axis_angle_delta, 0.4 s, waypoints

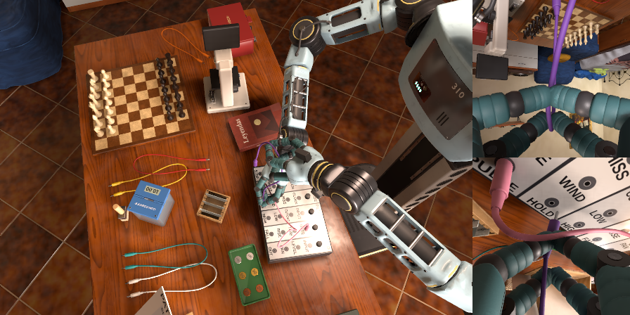R 530 23 869, 46 43 -78, -68 73 0, 0, tips 19 -3 130, 19 6 132, -19 5 133, -19 -5 133. L 521 9 1163, 40 -76 -50, 88 47 0, 0, tips 19 4 110, 19 -6 110, -19 -7 129, -19 6 129. Base. Camera 688 334 1874, -10 -43 -90, -96 27 -2

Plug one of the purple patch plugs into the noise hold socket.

right gripper: 3.6; thumb: 0.0 -2.3 0.1; index: 0.0 2.6 0.0; middle: 0.0 2.7 -0.1; ring: 0.0 -2.7 -0.1
left position: 0.0 0.0 0.0; thumb: 0.0 -1.4 -1.3; index: 0.0 2.1 -2.2; middle: 0.0 0.4 -0.1; ring: 0.0 -0.4 -0.1
